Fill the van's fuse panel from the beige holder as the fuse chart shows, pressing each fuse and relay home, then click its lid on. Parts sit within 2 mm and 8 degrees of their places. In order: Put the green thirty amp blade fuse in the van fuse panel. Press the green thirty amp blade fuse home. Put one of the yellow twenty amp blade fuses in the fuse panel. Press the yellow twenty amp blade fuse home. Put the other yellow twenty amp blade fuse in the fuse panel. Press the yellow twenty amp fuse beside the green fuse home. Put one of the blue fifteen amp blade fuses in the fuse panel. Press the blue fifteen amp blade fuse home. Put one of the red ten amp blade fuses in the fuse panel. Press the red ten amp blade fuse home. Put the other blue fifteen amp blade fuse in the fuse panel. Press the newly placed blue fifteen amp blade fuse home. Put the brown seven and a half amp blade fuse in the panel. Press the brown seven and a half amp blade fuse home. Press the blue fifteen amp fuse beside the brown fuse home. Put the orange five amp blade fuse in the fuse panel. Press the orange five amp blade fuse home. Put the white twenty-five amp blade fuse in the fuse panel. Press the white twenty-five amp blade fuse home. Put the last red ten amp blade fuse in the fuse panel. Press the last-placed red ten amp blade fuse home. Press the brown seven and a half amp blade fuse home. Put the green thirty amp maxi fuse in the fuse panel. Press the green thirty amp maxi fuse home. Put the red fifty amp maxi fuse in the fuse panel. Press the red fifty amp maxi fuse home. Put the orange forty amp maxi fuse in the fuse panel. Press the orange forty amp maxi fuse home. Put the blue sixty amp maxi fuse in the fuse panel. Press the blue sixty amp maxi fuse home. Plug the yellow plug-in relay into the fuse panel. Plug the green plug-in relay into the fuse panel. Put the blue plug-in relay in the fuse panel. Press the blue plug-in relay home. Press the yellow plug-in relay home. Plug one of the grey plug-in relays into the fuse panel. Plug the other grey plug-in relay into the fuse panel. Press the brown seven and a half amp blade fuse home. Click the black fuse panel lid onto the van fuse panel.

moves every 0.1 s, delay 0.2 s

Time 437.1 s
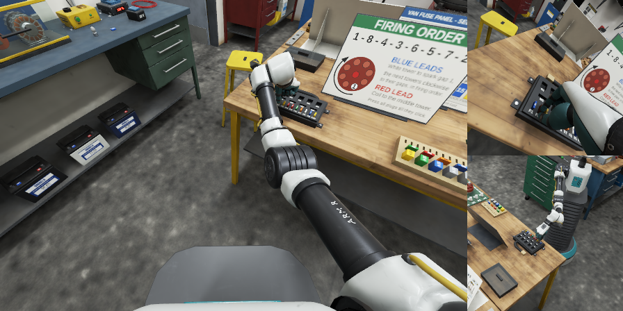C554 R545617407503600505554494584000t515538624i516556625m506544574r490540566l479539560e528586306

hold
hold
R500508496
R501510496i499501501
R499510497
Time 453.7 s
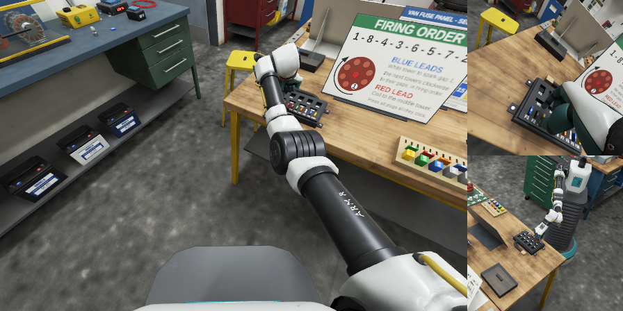C554 R546614410500600501554500584008t515531624i515563625m506543574r490540566l478539559e530578309

Rt500468497i500525498
Ri501518496
Rt500490497i501510497
hold
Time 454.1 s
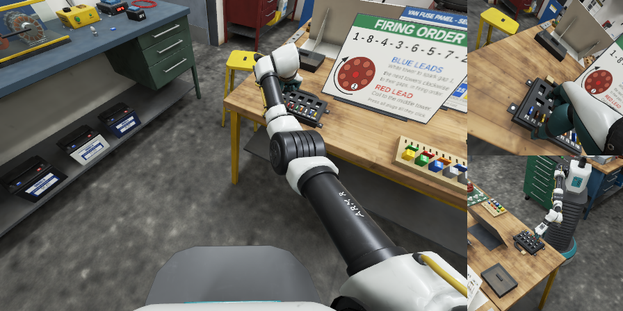C554 R546614410500600501554500584061t515494625i514598626m506543574r490540566l479539560e530578309

hold
Rt500507501i500496500
Rt500516500i500488500
Rt500517497i500490500
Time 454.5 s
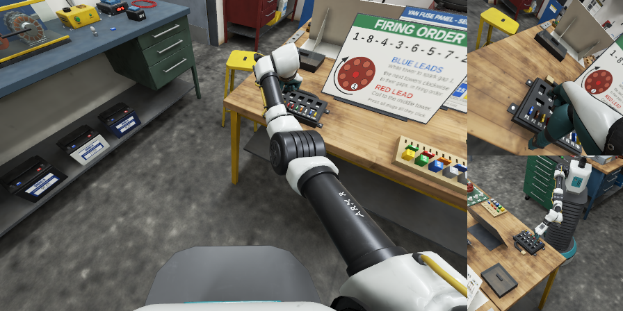C554 R546615410500600501554500584069t515489623i515602625m506543574r490540566l479539560e530578309

Rt500514491i500494498
Rt501513484i500492488
Rt501510486i501488482
Rt501511491i501490484
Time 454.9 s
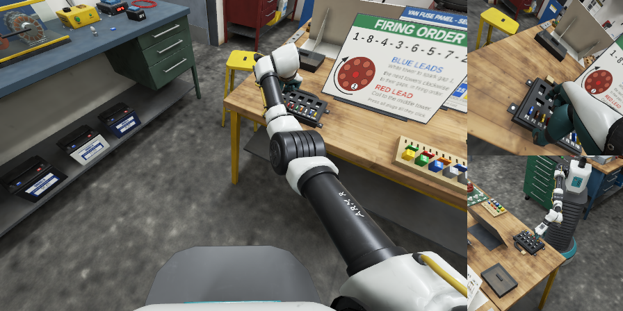C554 R546615410500600501554500584042t515509618i515589625m506543574r490540566l479539560e530578309

Rt501510497i501491493
Rt500502499i499501501
Rt500503499i500499499m500500499r500500499l500500499
Rt500501500i501494499m499500500l500499500
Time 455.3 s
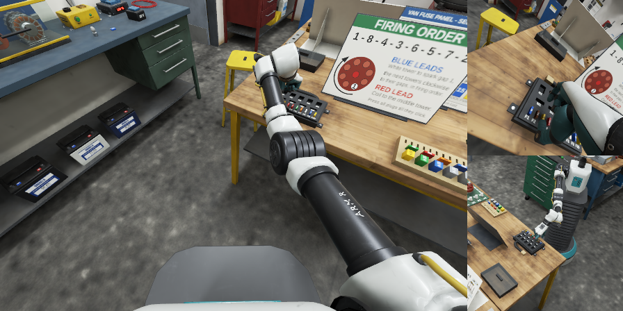C554 R546614410500600501554500584024t517521606i516576608m506543574r490540566l479539560e530578309

Rt500501500m500500501
Rt500501500m500500501
Rt500501500i500499500m501500500
Rr500500501
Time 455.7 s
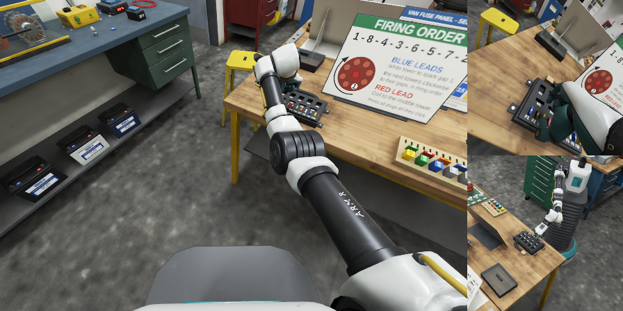C554 R546614410500600501554500584018t517523606i517570608m506543574r490540566l479539559e530578309

Ri500498500m500500499r499500500
Ri500499500
Ri500500501
Ri500501500
Rm500500501r501500500
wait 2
R500505498
R500512498
R500516498499500500500
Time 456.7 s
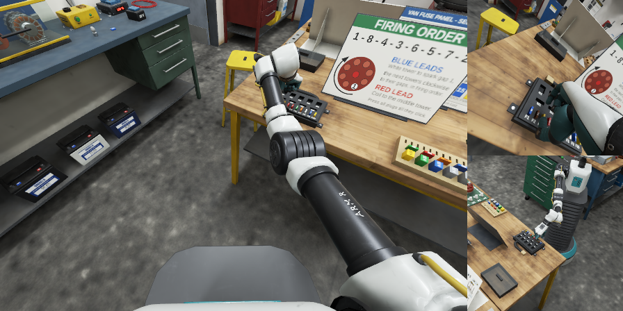C554 R546615410500600501554500584017t517524606i517569608m506543575r490540566l479539560e530578309

R500513499
R500511499
R499509498
R499506498
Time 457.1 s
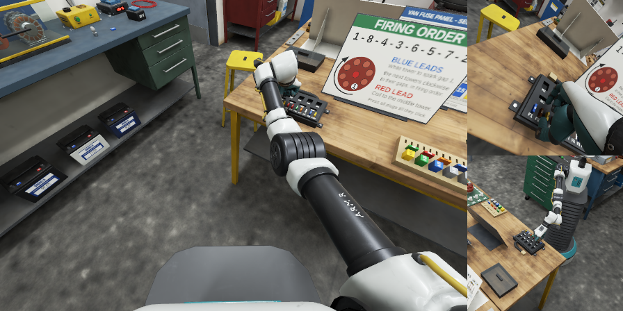C554 R547621410500600500554500584017t517524606i517569608m506543575r490540566l479539560e531579309

R499504498
R499502499
R499501499
hold
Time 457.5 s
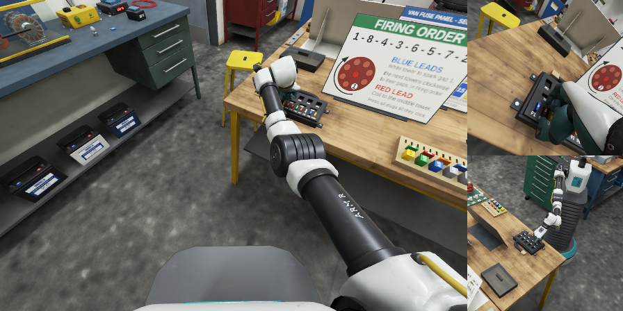C554 R547624410499600500554500584017t517524606i517569608m506543575r490540566l479539560e531580309

R499499498
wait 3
Ri500500501
Rt501505500i500496501
hold
Ri501495500
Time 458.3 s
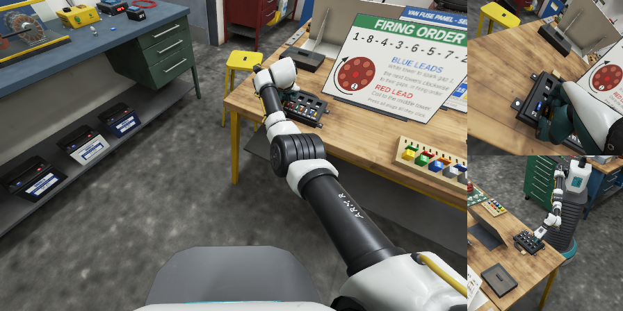C554 R547624410500600500554500584017t517524606i517569607m506543575r490540566l479539560e531580309

Rt500502500i500500499
Rt500499500i500498499
Rt500507497i501491496m500500497r500501498l500501498
Rt502517492i504482491r500500497l501500497
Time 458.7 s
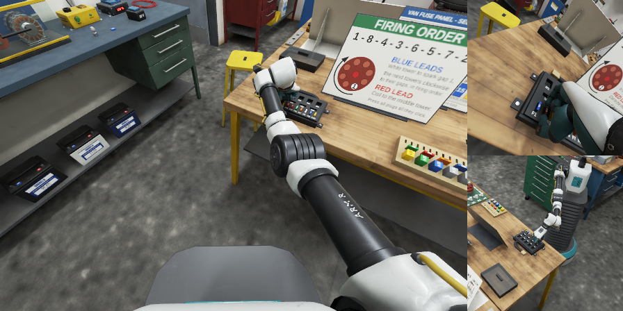C554 R547625410500600500554500584010t517529606i518565607m506543575r490540566l479539560e531580309

Rt503524487i505478487m500500497l501500497
Rm500500497r500500497l501500497
Rt503525486i498479487m500500497r500500497
Ri503477485m500500497l500500498
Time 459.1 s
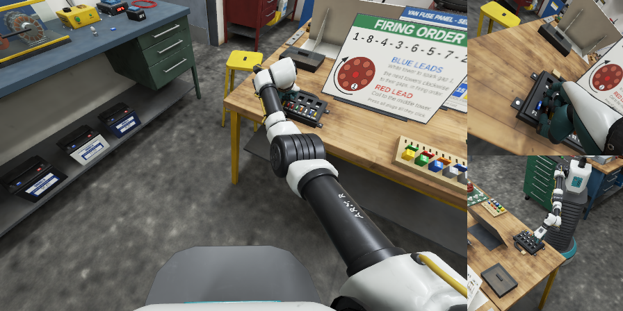C554 R547625410499600500554501584006t518531606i524560606m506543572r491540563l479539557e531580309

Rt506524484m500500497r499500497l500500498
Rm500500497l500501498
hold
Rt503514493i502487493
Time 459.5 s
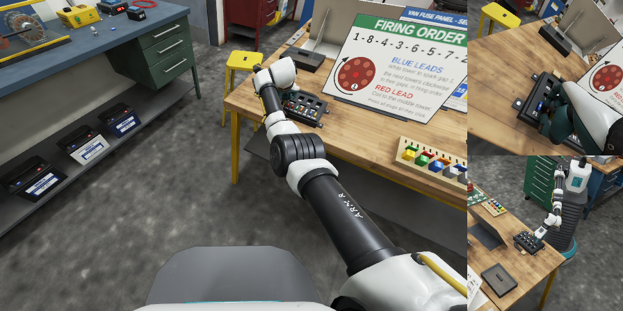C554 R546624410499600500554500584006t516532607i519561608m506544567r490540560l479539554e531580309

Rt499500500i500499500m500500502r501500501l500499501
Rt499498500i499502500m500500502
R500500499t499495500i498505500
Rt500494501i499507500m500500502r500500502l501500502
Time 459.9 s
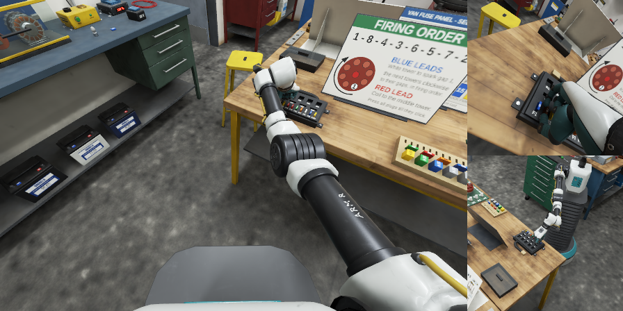C554 R546624410499600500554500584006t516531607i520561608m506543567r491540559l479539553e531580309

Rt501494501i498506500m500500504r499500503l500500503
Rt501495500i498505500m500500505r499500503l500500503
Rt502496499i498503500m500500504r499501503l500500503
Rr500500502
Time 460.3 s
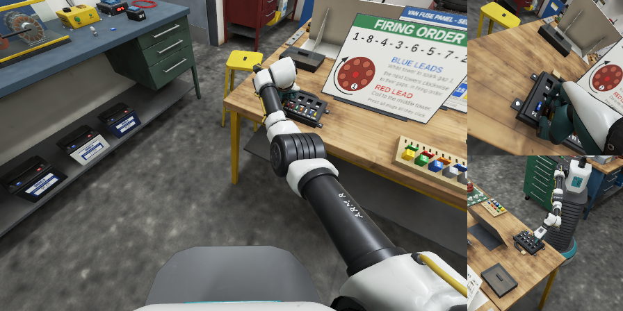C554 R547624410499600500554500584015t516525607i518568607m506543571r490540562l479539557e531580309

R500499498t501503499i500498500r500500503l500500502
Rt500510498i501492498m500500498r500500499l500501499
Rt501516496i503486495m500500497r500500497l501500497
Rt501514495i502487494m500500497l501501497
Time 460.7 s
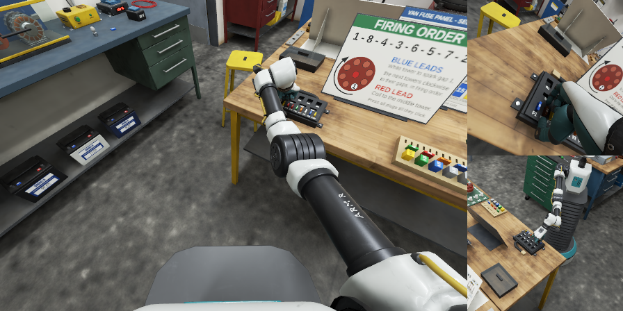C554 R547625410500600500554500584013t517527605i517566606m506543573r490540565l478539559e531580309

Rt500496502i499507503m500500502r500500502l500500502
Rt500495501i498508503m500500502r500500502
Rt500494502i498509504m500500502r500500502l500499502
Rt500497501i500497502m500500502r500500502l500500501
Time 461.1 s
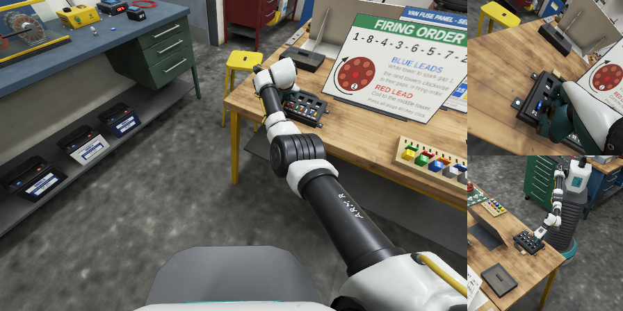C554 R547625410499600500554500584009t517530605i518564606m506543572r490540564l479539558e531580309

hold
Ri501495500
Rt500506498i501496498m500501500r500501500
Rt500508498i500496498m500500498r500501498l501500498
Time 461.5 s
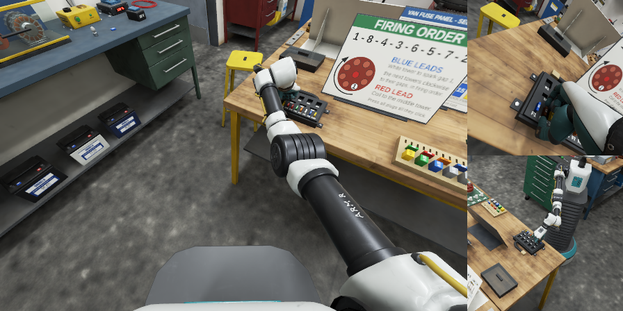C554 R547624410500600500554500584013t517525607i518564608m506543574r490540566l478539559e531580309

Ri500496498m500500497r500500497
Rt501506499i501496499m500500497r500500497l501500497
Rt501506498i501496498m500500497r500500497
Rt501507497i501494498m500500497r500500497l500500498
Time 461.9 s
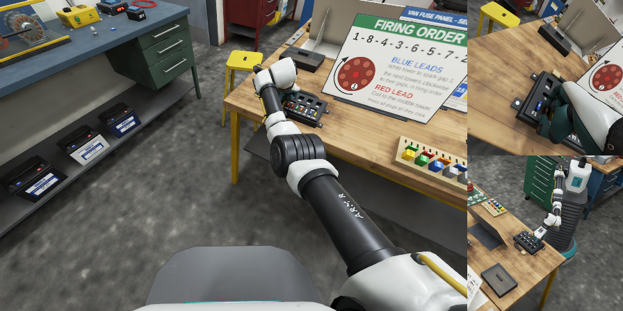C554 R547625410500600500554500584007t517530606i518561607m507543571r490540563l479539557e531580309

Rt501508497i501493497m500500497l500501498
Rt501508497i501492497m500500497r500501498
Rt501509496m500501498l500501499
R500498499i502491496
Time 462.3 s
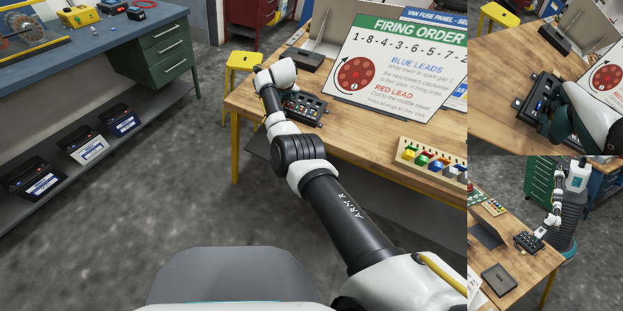C554 R547625410499600500554500584006t517531606i518561607m507544568r490540561l479540555e531580309

Rt501510495
R500497499t501511495i502490495
R500496500
Rt501512494i501489494r499500499l500500499
R500495500
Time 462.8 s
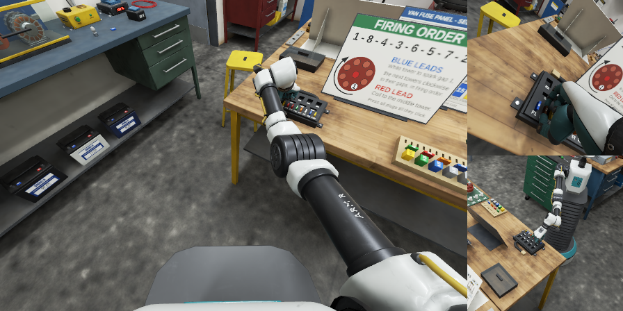C554 R547624410499600500554501584006t518531607i519561607m507544567r490541560l479541554e531580309

Rt501513493i502488494m500500499r500501499
hold
Rt502515492i503487493r500501499
hold
Rt502516491i503486492m500500499l500500499
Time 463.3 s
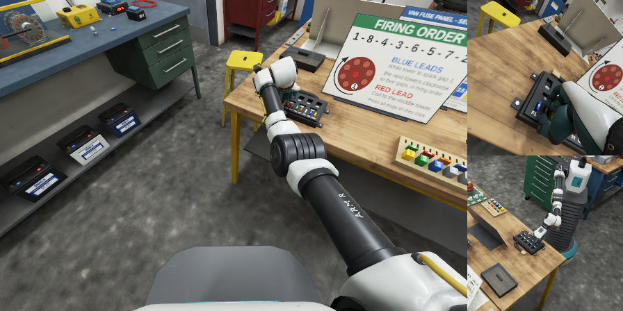C554 R547624410499600499554501584006t518531607i518561608m507544566r490542559l478541553e531580309

R500495500
R499494500t501517490i498485491m500500499r500500499
Rt502519490i495491495m500500499l501501499
R503493501t503519490i498493497
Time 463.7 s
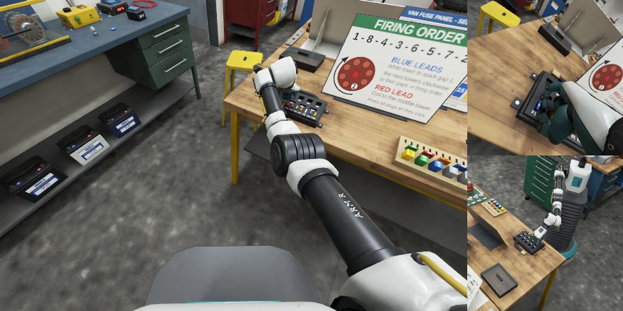C554 R547624410499600499554501584000t517533606i525552604m507544565r490542558l478541552e531580309

R504493502t503519490i500493497r500501499
R505494502t504520488i501492496m500500499
Rt504521487i502490494
R506496501501500500500t504523486i502489493m500501499r500500499l500500499
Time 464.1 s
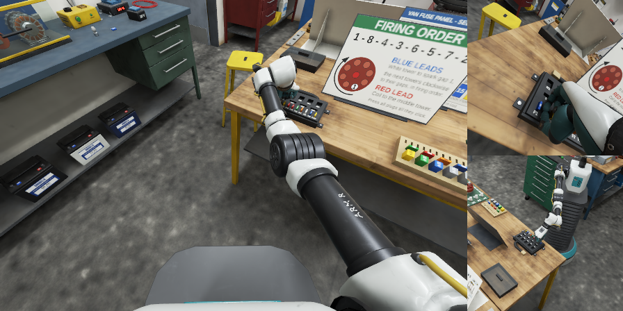C554 R546623410499600499554501584000t516536606i520548603m507544564r490543557l479542552e531580309

Rt505524486i503488493
Rt505525485i503488492
hold
R504497500t504522487i502490493
R501497499t504519489i502492495
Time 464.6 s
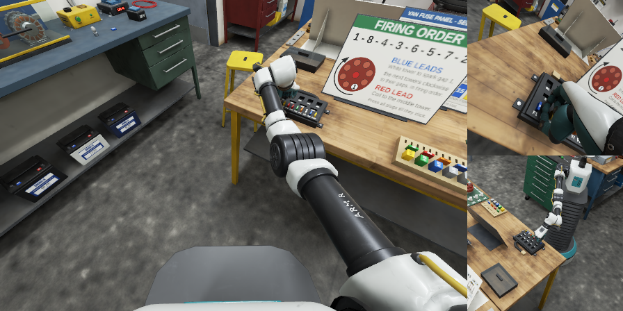C554 R546623410499600500554500584000t516536608i520547605m507545563r490543556l478542551e531580309

R501495499t503517491i501494496
R501493499t503516492i501494496
R502490499i501495496
R503488499t502515492
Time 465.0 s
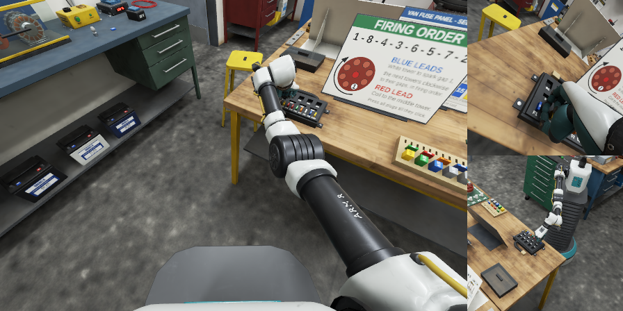C554 R545622410499600500554500584000t517537608i520547606m507545563r490543556l478542551e530580309

R504488500t502510494i500498498m500499502r500500501l500500501
R504490500t501500497i499508500m500498506r500497503l501499503
R501494499t501489501i498515501m500500508r500498505l501498507
Rt501487500i498516501m500500505r500498508l500498505
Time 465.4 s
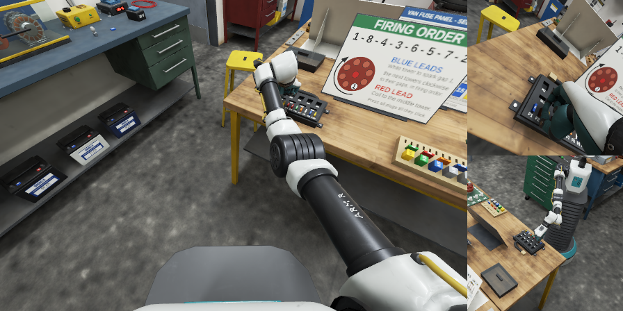C554 R547619410499600500554500584000t517540607i519551606m507544565r490542557l478541552e531580309

Ri498511501
Rt500495499m500499504r500500504l500500502
hold
hold
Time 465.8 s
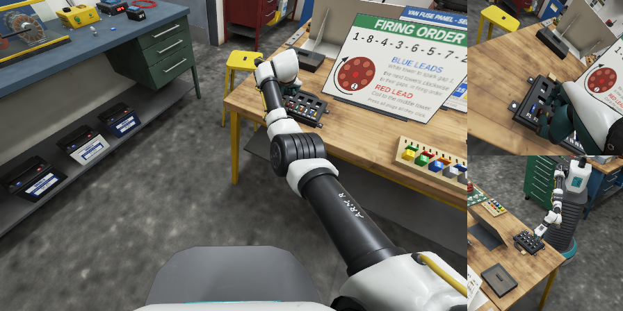C554 R547619410499600500554500584013t518527607i517567608m507544571r490540565l478539557e531580309

Rl500500501
R499500498
R499504498l500500501
R499509498
R499510499
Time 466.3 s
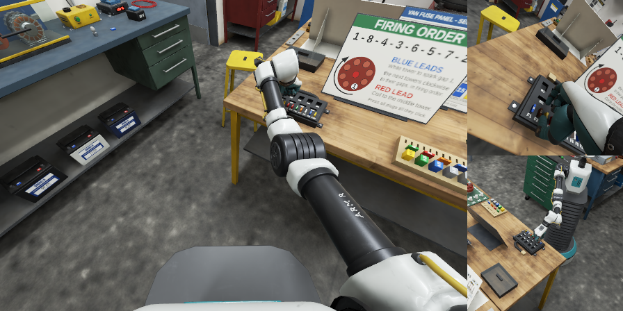C554 R547619410499600500554500584013t518527606i517567608m507543574r490540566l478539559e531580309

R500508499
R500505499
R500504498
R499502498
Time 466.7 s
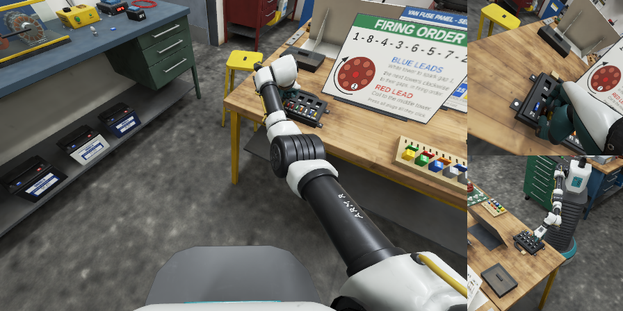C554 R547623410499600500554500584013t518527606i517567608m507543574r490540566l478540559e531581309

R499500498
hold
hold
Rt500503500i500497500
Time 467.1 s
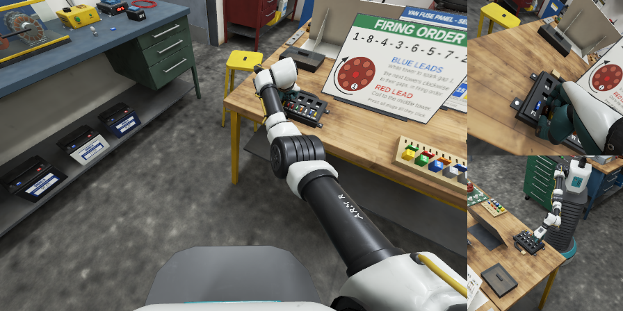C554 R547625410499600500554500584013t518527606i517567607m507543574r490540566l478540559e531581309

R499499499t500505500i501496500
Ri501496501
Ri500496501
Rt500497500i500496501
Rt500498500i499500500
Rt500503498i501497498m500500499
